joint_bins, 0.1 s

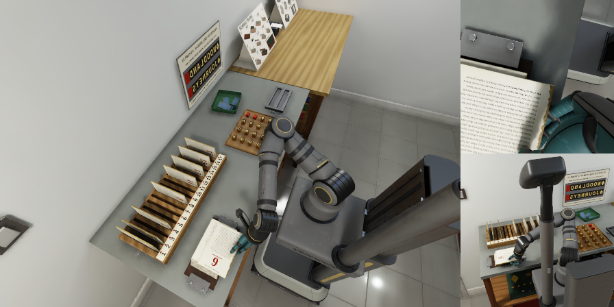R joints 28 69 91 138 85 -63 60, 296 294 51, 49 70 -52, -29 -42 -86, 12, tips 13 27 105, 17 53 105, 4 51 105. Torso joints 574. Base. Camera 206 451 887, 28 -52 -81, -90 -43 -4

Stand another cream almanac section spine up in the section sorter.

128 128 128 128 128 128 128 13 128 129 128 128 128 128 128 127 128 128 128 128 128
